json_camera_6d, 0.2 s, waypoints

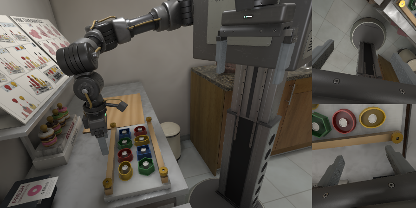R -176 134 575, 8 90 43, 28 40 -87, 80. L 192 -68 357, 8 90 44, -61 -30 73, 110. Base. Camera 506, -8 -90 -44
{"right": {"position": [-0.176, 0.134, 0.575], "rotation": [0.957, -0.192, 0.218, 0.279, 0.398, -0.874], "gripper": 0.080}, "left": {"position": [0.192, -0.068, 0.357], "rotation": [-0.788, 0.328, -0.521, -0.610, -0.301, 0.733], "gripper": 0.110}, "base": [0.000, 0.000, 0.000]}

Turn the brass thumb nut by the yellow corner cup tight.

{"right": {"position": [-0.183, 0.107, 0.606], "rotation": [0.956, -0.196, 0.218, 0.280, 0.396, -0.875], "gripper": 0.080}, "left": {"position": [0.193, -0.068, 0.356], "rotation": [-0.788, 0.327, -0.521, -0.610, -0.301, 0.733], "gripper": 0.110}, "base": [0.000, 0.000, 0.000]}
